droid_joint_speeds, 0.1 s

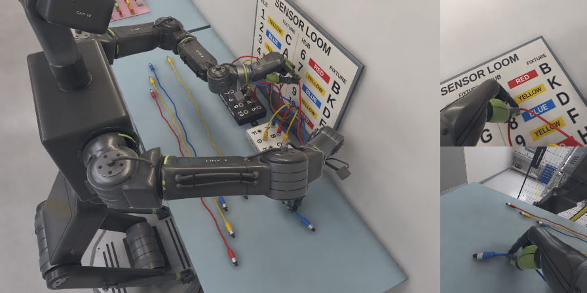R joints 93 26 -129 63 -59 98 39, 456 -295 22, -3 -29 -96, -100 10 0, 0, tips 17 40 125, 17 54 126, 6 45 62, -10 43 56, -22 42 51. L joints 70 25 -84 110 -20 -70 96, 586 -27 246, 79 -29 -54, -56 0 -83, 0, tips 15 -41 125, 17 -53 126, 7 -45 63, -10 -43 56, -22 -42 51. Torso joints 438. Base. Camera 76 -614 896, 26 55 -79, 91 -42 0

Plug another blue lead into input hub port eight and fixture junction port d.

[-0.01, -0.01, 0.00, -0.02, 0.00, 0.00, 0.00, 1.00, 0.000, 0.000, 0.000, 0.000, 0.000, 0.000, 0.000, 0.000, 0.000, 0.000, 0.000, 0.000, 0.000, 0.000, 0.000, 0.00, 0.00, 0.00, 0.00, 0.00, 0.00, 0.00, 1.00, 0.000, 0.000, 0.000, 0.000, 0.000, 0.000, 0.000, 0.000, 0.000, 0.000, 0.000, 0.000, 0.000, 0.000, 0.000, 0.000, 0.000, 0.000, 0.00]
